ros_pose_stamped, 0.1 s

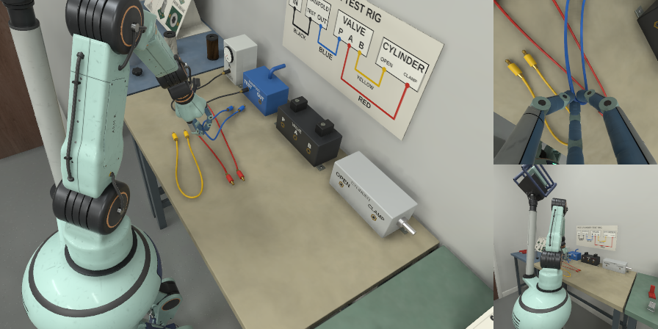R 325 290 115, 32 5 -95, 39 -92 8, 4, tips 0 -10 148, 9 5 148, -9 3 148. Base. Camera 45 -589 924, 31 61 -73, 90 -43 2
pose: {position: {x: 0.3250, y: 0.2896, z: 0.1149}, orientation: {x: 0.966, y: 0.202, z: 0.162, w: 0.006}}
gripper: {position: 0.0035}
thumb: {thumb_x: 0.0000, thumb_y: -0.0100, thumb_z: 0.1477}
index: {index_x: 0.0090, index_y: 0.0046, index_z: 0.1481}
middle: {middle_x: -0.0086, middle_y: 0.0034, middle_z: 0.1477}
base: {forward: 0.0000, left: 0.0000, turn_left: 0.000}

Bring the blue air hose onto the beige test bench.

pose: {position: {x: 0.2937, y: 0.2925, z: 0.0793}, orientation: {x: 0.974, y: 0.180, z: 0.135, w: -0.039}}
gripper: {position: 0.0012}
thumb: {thumb_x: 0.0000, thumb_y: 0.0036, thumb_z: 0.1409}
index: {index_x: -0.0098, index_y: -0.0060, index_z: 0.1365}
middle: {middle_x: 0.0096, middle_y: -0.0052, middle_z: 0.1368}
base: {forward: 0.0000, left: -0.0001, turn_left: 0.000}
